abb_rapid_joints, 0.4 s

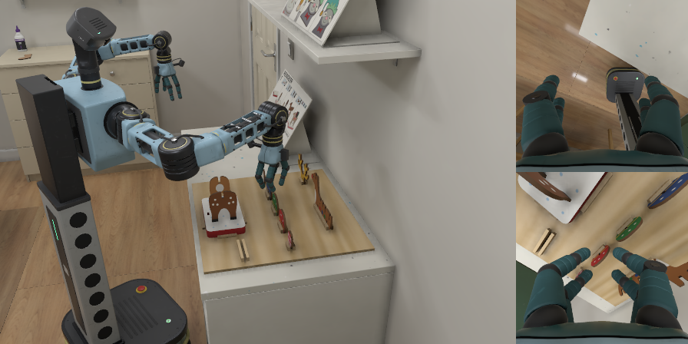R joints 85 97 -77 101 93 -98 -13, 364 -519 157, -1 1 -100, 96 28 -1, 29, tips 19 -23 131, 19 22 131, -19 22 131, -19 -22 131. L joints 114 61 -100 103 -76 98 -47, 459 278 218, 0 0 -100, 0 -100 0, 112, tips 19 66 131, 19 -66 131, -19 -66 131, -19 66 131. Torso joints 661. Base. Camera -449 -1502 878, 54 70 -47, 78 -62 -2
T_ROB_R: MoveAbsJ [84.5,97.4,-76.7,100.8,92.8,-98.3,-12.6], vmax, fine, tool0;
T_ROB_R: g_MoveTo 29.1;
T_ROB_R: Set_thumb [18.7,-23.0,130.8];
T_ROB_R: Set_index [18.6,22.3,131.3];
T_ROB_R: Set_middle [-18.6,22.3,130.7];
T_ROB_R: Set_ring [-18.6,-22.5,130.9];
T_ROB_L: MoveAbsJ [114.3,60.5,-100.2,103.1,-76.0,98.0,-47.4], vmax, fine, tool0;
T_ROB_L: g_MoveTo 111.7;
T_ROB_L: Set_thumb [18.6,66.1,131.0];
T_ROB_L: Set_index [18.6,-66.1,131.0];
T_ROB_L: Set_middle [-18.6,-66.1,131.0];
T_ROB_L: Set_ring [-18.6,66.1,131.0];
Set_torso [661.3];
Set_base [0.0,0.0,0.0];

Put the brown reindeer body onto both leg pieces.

T_ROB_R: MoveAbsJ [82.4,74.0,-76.2,61.8,85.0,-94.3,9.3], vmax, fine, tool0;
T_ROB_R: g_MoveTo 29.2;
T_ROB_R: Set_index [18.6,22.5,131.3];
T_ROB_R: Set_middle [-18.6,22.2,130.7];
T_ROB_R: Set_ring [-18.6,-22.6,130.9];
T_ROB_L: MoveAbsJ [114.3,60.6,-100.2,103.1,-76.0,98.0,-47.5], vmax, fine, tool0;
Set_base [-0.2,0.0,0.0];
